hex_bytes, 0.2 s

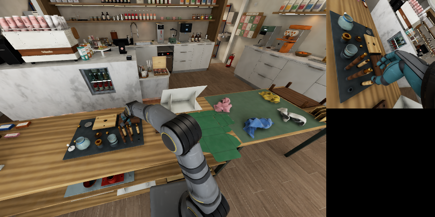R -228 533 472, 2 100 6, -74 -3 67, 32, tips 12 17 104, 20 62 105, 5 62 105. Base. Head -9 41. Camera 1570, 0 66 75, 100 0 0

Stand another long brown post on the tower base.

83C81883183184E821997800800800800800800800800800800800800800800
